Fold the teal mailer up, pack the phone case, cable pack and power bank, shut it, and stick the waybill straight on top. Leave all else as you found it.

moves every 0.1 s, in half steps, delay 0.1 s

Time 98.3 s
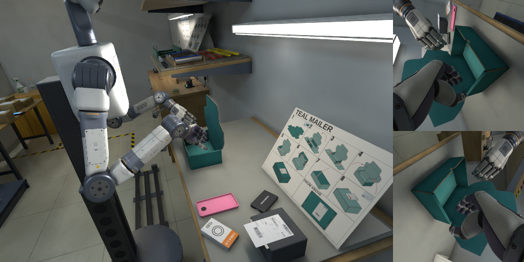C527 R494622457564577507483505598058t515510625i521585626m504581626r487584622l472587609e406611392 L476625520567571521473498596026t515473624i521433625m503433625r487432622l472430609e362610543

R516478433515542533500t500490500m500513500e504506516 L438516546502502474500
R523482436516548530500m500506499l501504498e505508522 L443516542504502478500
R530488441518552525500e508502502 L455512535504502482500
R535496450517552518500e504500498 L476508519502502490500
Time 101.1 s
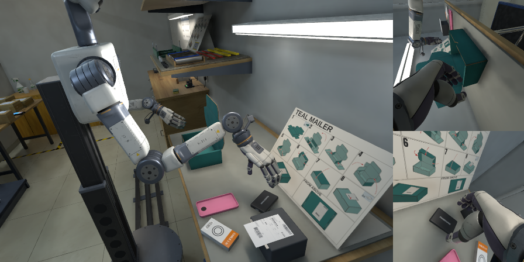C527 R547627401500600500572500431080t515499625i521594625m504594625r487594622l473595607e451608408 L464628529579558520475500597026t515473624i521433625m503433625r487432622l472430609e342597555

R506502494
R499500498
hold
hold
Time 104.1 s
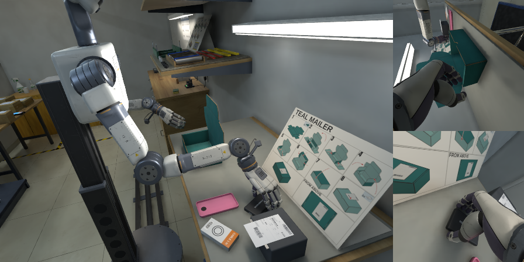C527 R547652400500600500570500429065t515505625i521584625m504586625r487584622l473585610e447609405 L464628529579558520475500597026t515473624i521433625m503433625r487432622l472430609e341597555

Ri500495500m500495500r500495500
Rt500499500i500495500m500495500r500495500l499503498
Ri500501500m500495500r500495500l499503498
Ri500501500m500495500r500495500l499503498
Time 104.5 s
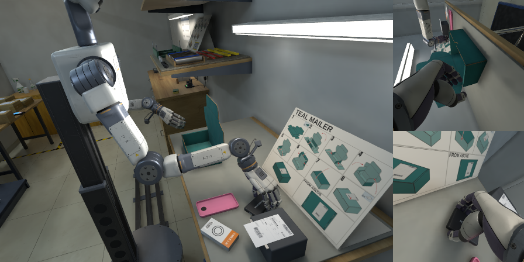C527 R547652400500600500570500429060t515506625i521579626m504582625r487578622l474583611e447609405 L464628529579558520475500597026t515473624i521433625m503433625r487432622l472430609e341597555

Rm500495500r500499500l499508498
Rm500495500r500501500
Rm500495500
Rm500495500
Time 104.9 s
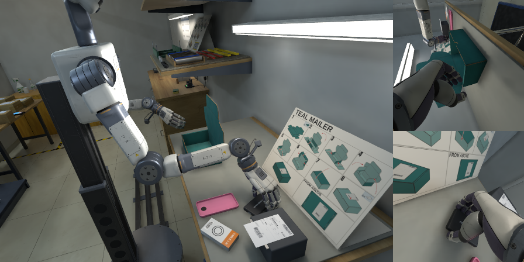C527 R547652400500600500570500429059t515505625i521581626m504578625r487577622l473589609e447609405 L464628529579558520475500597026t515473624i521433625m503433625r487432622l472430609e341597555

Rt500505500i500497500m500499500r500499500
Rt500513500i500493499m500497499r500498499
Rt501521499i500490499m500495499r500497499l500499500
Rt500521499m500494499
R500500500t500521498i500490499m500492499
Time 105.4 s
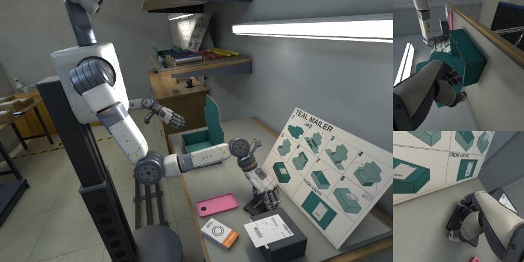C527 R547652400500600500570500429055t516508625i521578625m504577625r487576621l473589609e447609405 L464628529579558520475500597026t515473624i521433625m503433625r487432622l472430609e341597555

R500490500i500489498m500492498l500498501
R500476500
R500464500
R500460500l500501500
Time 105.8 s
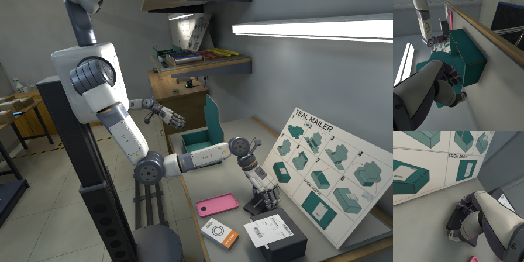C527 R547649400500600501570501429055t516508625i521578625m504577625r487576621l472588610e448609405 L464628529579558520475500597026t515473624i521433625m503433625r487432622l472430609e341597555

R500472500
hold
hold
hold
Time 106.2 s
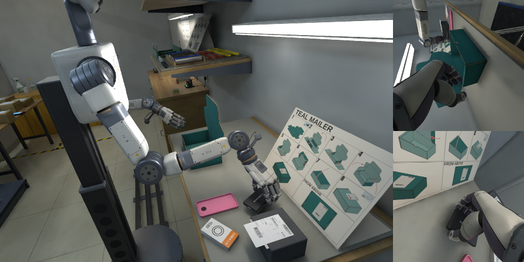C527 R547645400500600501570501429055t516508625i521578625m504577625r487576621l472588610e448609405 L464628529579558520475500597026t515473624i521433625m503433625r487432622l472430609e341597555

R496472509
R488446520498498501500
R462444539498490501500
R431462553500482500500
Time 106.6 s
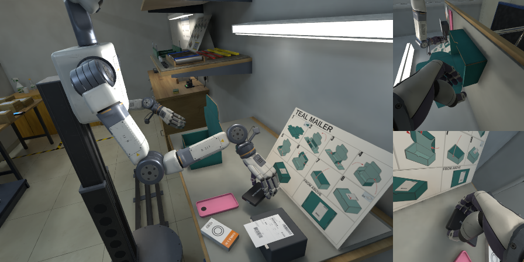C527 R544637404500600500572500430055t516508625i521578625m504577625r487576621l472588610e447609405 L464628529579558520475500597026t515473624i521433625m503433625r487432622l472430609e341597555

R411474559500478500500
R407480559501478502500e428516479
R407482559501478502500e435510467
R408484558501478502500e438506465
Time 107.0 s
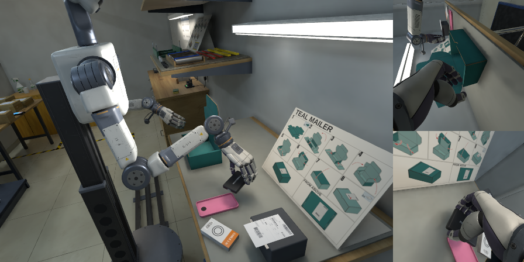C527 R527632414500600500581500441055t516508625i521578625m504577625r487576621l472588610e435613404 L464628529579558520475500597026t515473624i521433625m503433625r487432622l472430609e341597555

R408486560501476502500e435504476
R408486558498476501500e436504486
R407484559498476501500e437502493
R408484560501478502500e441500495
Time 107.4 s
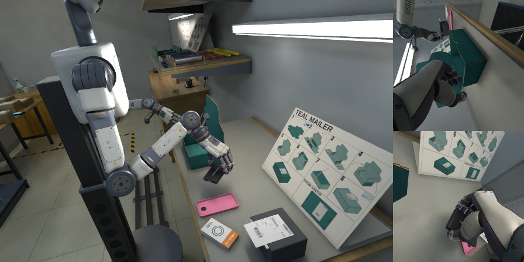C527 R508629427500600499590500456055t516508625i521578625m504577625r487576621l472588610e421614399 L464628529579558520475500597026t515473624i521433625m503433625r487432622l472430609e341597555

R412484565501476502500e446498497
R421488569501474502500e458500502
R442490583501472502500e488502511
R465496600501470502500e529504507
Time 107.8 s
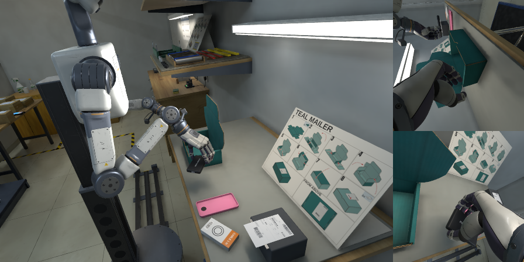C527 R489626443500600500597500475055t516508625i521578625m504577625r487576621l472588610e410614399 L464628529579558520475500597026t515473624i521433625m503433625r487432622l472430609e341597555

R487500609500468500500e551506520
R500504606498468501500e550508539
R503502612501466502500e544508554
R501502613501466502500t499521498i499490499m501492498e540506558
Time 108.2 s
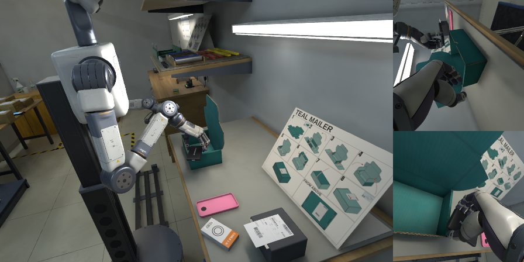C527 R487626466499600499600501499055t516508625i521578625m504577625r487576621l472588610e420615406 L464628529579558521475500597026t515473624i521433625m503433625r487432622l472430609e341597555

R500508611500468500500e551502545
R502522601500472500500e561496526
R505552581503480501500e560492502
R504580554503488501500e532494492
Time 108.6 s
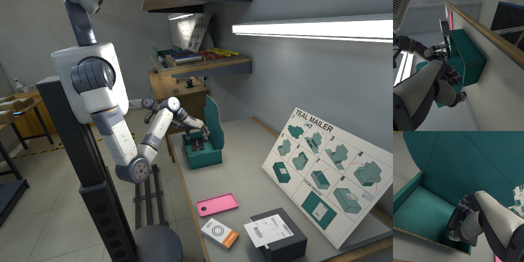C527 R487631488500600499598501519055t515508625i521578625m504577625r487576621l472588610e431614413 L464628529579558520475500597026t515473624i521433625m503433625r487432622l472430609e341597555

R503590530e504500491
R500580513
R498566505
R500548500t499515499i500492499m500494499
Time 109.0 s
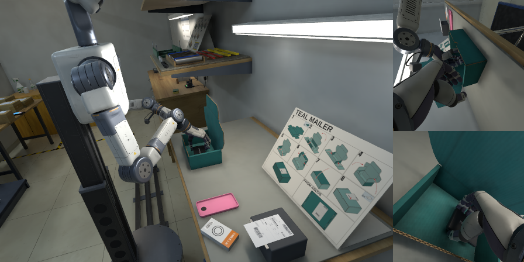C527 R487648492499600500598501521055t515508625i521578625m504577625r487576621l472588610e431615412 L464628529579558520475500597026t515473624i521433625m503433625r487432622l472430609e341597555

R502526499t500505500i500497500m500498500r500499500
Rt500499500i500501500m500501500r500501500
Rt500497500i500503500m500504500r500504500l500503499
Rt500496500i500505500m500506500r500506500l500505498
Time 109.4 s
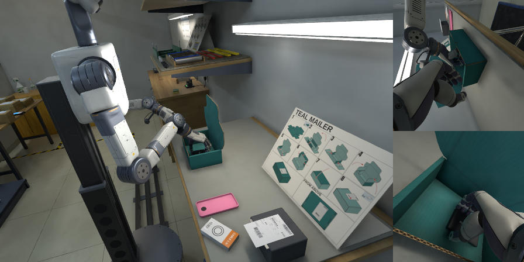C527 R488651492500600500598500521059t515505625i521580625m504578625r487578621l472589609e430615411 L464628529579558520475500597026t515473624i521433625m503433625r487432622l472430609e341597555

Rt500492500i500512500m500515500r500514500l500507498
Rt500496500i500510500m500516500l500504499
Rt500501500m500514499l500501500
R500498500m500509499
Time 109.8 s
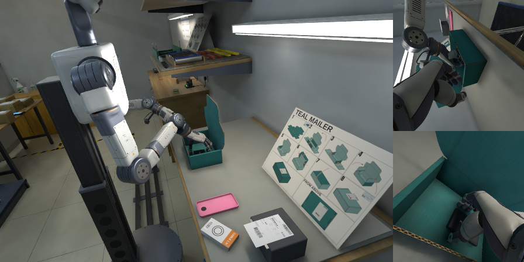C527 R487651492500600500598500521077t515499625i521590625m504592625r487590621l472594607e430615411 L464628529579558520475500597026t515473624i521433625m503433625r487432622l472430609e341597555

R500482500m500504500
R500460500499500503500t500498500i500503500m500499501r500503500l500503499e514496501
R502442495499500516500m500496501e546490501
R504430486501498531500e577482495
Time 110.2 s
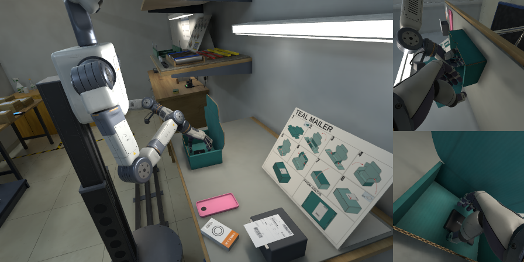C527 R487644492495600500598505521080t515500625i521593625m504596625r487594621l473595607e434614411 L464628529579558520475500597026t515473624i521433625m503433625r487432622l472430609e341597555

R505416470501498540500e582478493
R504410452501498540500e562480492
R502428427502498538500e535484477
R500452402501496536500
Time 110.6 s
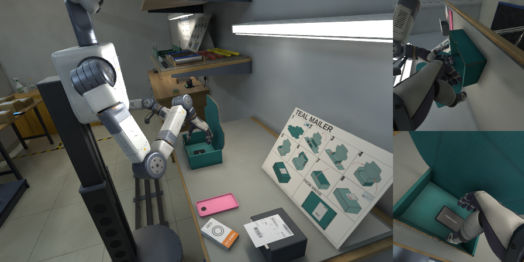C527 R487628482469595501593530522080t515500625i521594625m504594626r487594621l473595607e446610408 L464628529579558520475500597026t515473624i521433625m503433625r487432622l472430609e341597555

R503472390503494532500
R508484387505490527500e512472403
R513496384508486523500e523448368
R517502387509484518500e517432357
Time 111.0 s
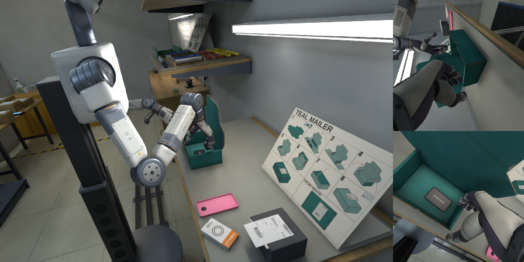C527 R487623462452588501584546528080t515500625i521594625m504594626r487594621l473595607e447607396 L464628529579558520475500597026t515473624i521433625m503433625r487432622l472430609e341597555

R516506385511482512500e493436372
R514504386511482508500
R513504389513482502500
R515504388512482496500
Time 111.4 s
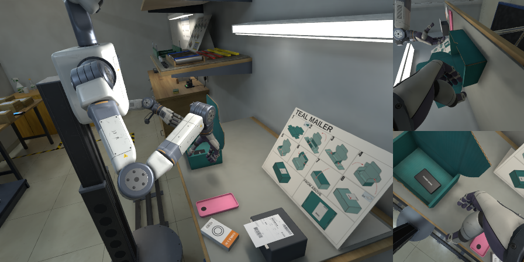C527 R490624438445583501576550542080t515500625i521594625m504594626r487594621l473595607e447594369 L464628529579558520475500597026t515473624i521433625m503433625r487432622l472430609e341597555

R515506388510480490500
R513506389510482485500
R512504387510482481500e435450442
R511502388510482476500e429460456
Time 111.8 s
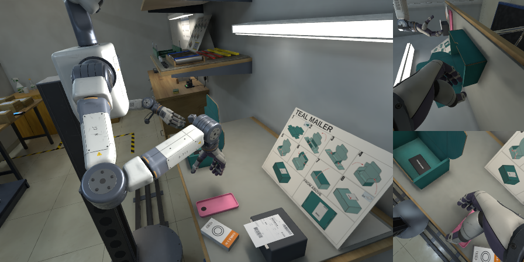C527 R494625411453588501573537558080t515500625i521594625m504594626r487594621l473595607e432580350 L464628529579558520475500597026t515473624i521433625m503433625r487432622l472430609e341597555

R509504389507480471500e426468467
R511504388505480468500e425480479
R509504389504480464500e426496494
R509504393503480462500
